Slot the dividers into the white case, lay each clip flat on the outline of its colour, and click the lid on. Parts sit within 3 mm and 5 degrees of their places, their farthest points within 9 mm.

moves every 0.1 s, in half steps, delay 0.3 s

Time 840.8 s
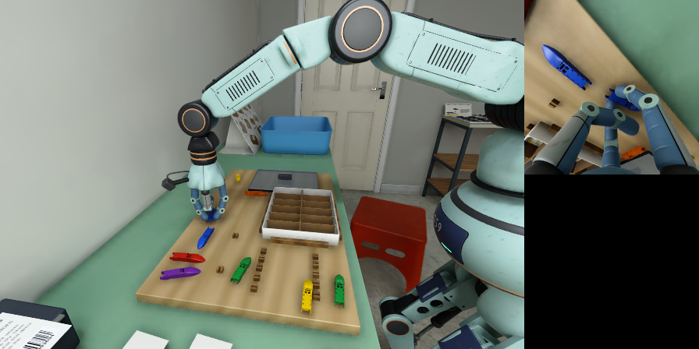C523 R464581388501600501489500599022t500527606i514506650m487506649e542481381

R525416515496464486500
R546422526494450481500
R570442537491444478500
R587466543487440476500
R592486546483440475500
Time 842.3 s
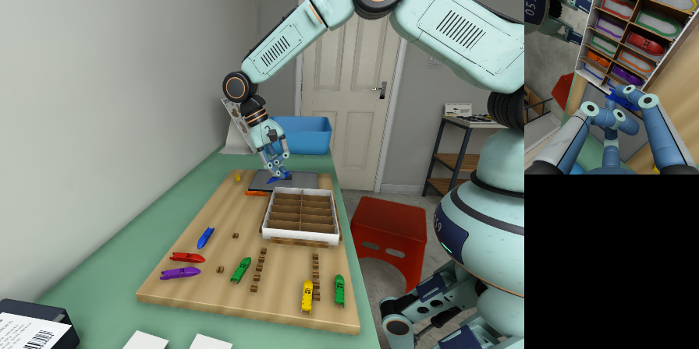C523 R516560413546588492414547521023t500527606i514506650m487506649e556459396

hold
hold
R498514499
R499528497
R501532498501500503500
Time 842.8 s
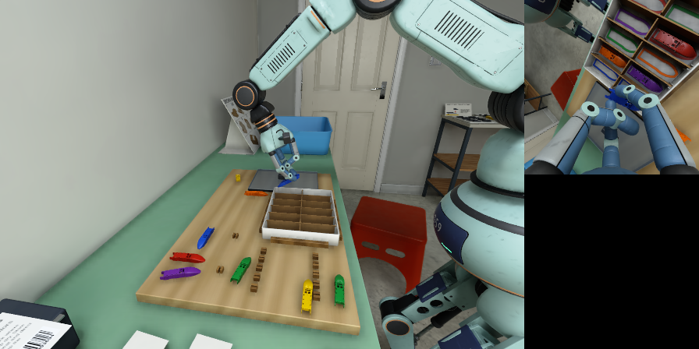C523 R521563416549587492415550515022t500527606i514506650m487506649e556459398

R500530500
R500526500
R500518500
R500508500
R500502500
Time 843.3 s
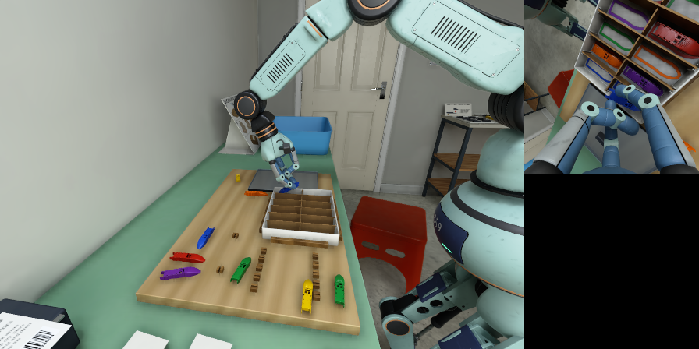C523 R521571416549587492414549515022t500527606i514506650m487506649e554462398

hold
hold
Ri505503500m496502500
Ri504502500
Ri504502500m496502500
Ri504503500m496503500
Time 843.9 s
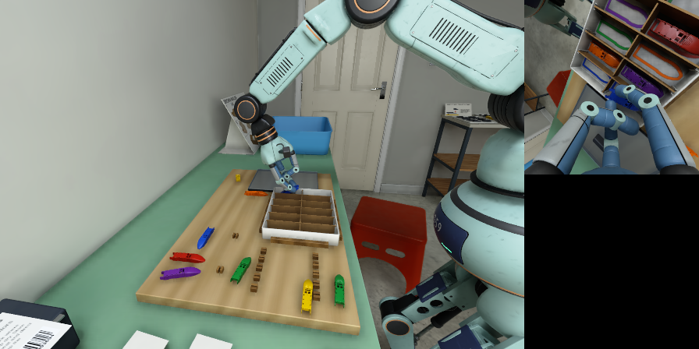C523 R521572416548587492414549515023t500527606i514506650m487506649e554463398

Ri504503499m496503499
Ri503504499m496503499
Ri503503499m496503499
Ri502502499m497503499
Ri501501499
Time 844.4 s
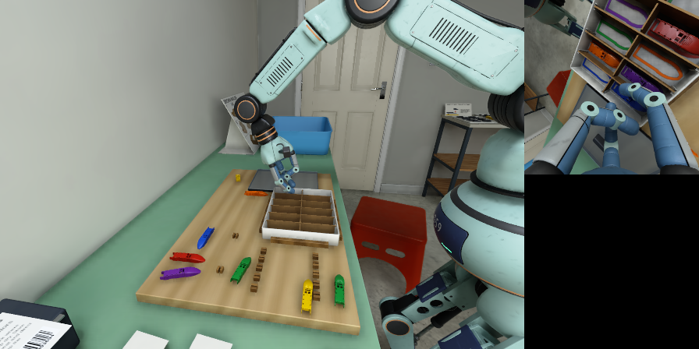C523 R521572416548587492414549515032t500527606i521511649m481510649e554463398

Ri500500499m500501499
Ri499500498m500500499
hold
R500498500
R497478501500502500500
R489460507502506501500
R465460528512522508500
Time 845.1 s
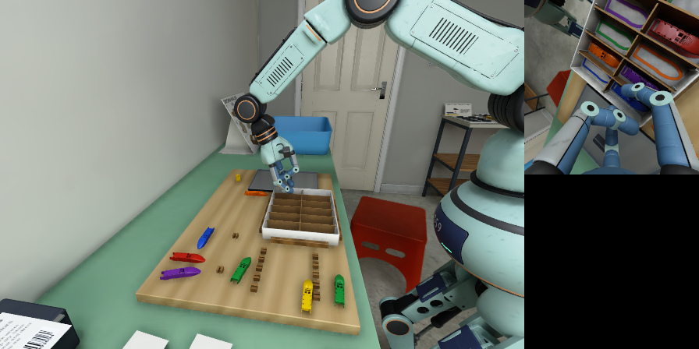C523 R521572416548587492414549515035t500527606i521512647m479512647e554463398

R439472547525542515500
R425482557530556519500
R421492557529562520500
R423498558526564524500
R422502560523566525500
